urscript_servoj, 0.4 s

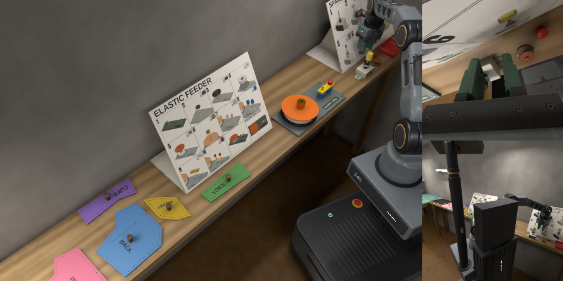R joints 115 44 67 0 69 -26, -179 -518 887, 1 1 -100, -100 -3 -1, 28. Torso joints 398. Base. Camera 994 497 1906, -28 -60 -75, -91 42 0
servoj([2.0034, 0.7726, 1.1635, 0.0031, 1.2129, -0.4616])
rq_move(180)
set_torso([0.398])
set_base([0.000, 0.000, 0.0000])

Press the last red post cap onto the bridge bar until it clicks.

servoj([2.1106, 0.9766, 0.8981, -0.0027, 1.2707, -0.4878])
set_base([0.000, 0.000, 0.0004])
